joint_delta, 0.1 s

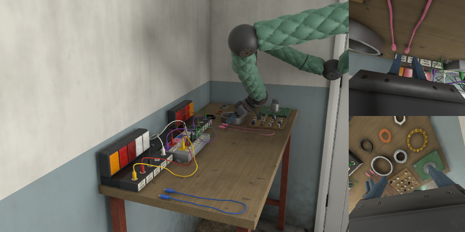R joints 50 5 -36 79 34 -116 39, 887 5 255, 0 0 -100, 0 -100 0, 110. L joints 79 45 -123 106 15 -66 -62, 785 296 51, 68 24 -69, -34 94 0, 28. Torso joints 900. Camera -274 1626 604, 71 -64 -30, -67 -74 -3

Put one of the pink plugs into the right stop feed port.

L499499500496500503500500
